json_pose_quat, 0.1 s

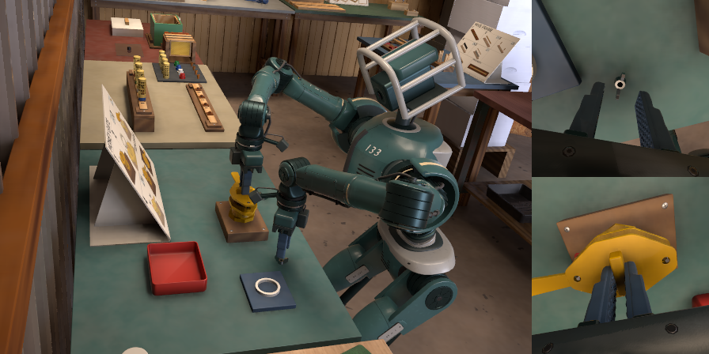R 439 28 115, 0 -1 -100, -9 100 -1, 11. L 361 197 45, 0 1 -100, -45 -89 0, 34. Base. Camera 688 1219 787, -22 -86 -46, -98 18 12
{"right": {"position": [0.439, 0.028, 0.115], "rotation": [0.001, 0.045, -0.999, 0.003], "gripper": 0.011}, "left": {"position": [0.361, 0.197, 0.045], "rotation": [0.002, -0.972, 0.233, 0.002], "gripper": 0.034}, "base": [0.000, 0.000, 0.000]}

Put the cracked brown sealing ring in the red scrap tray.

{"right": {"position": [0.438, 0.022, 0.133], "gripper": 0.000}, "left": {"position": [0.365, 0.192, 0.095], "rotation": [0.002, -0.967, 0.254, 0.001], "gripper": 0.070}}
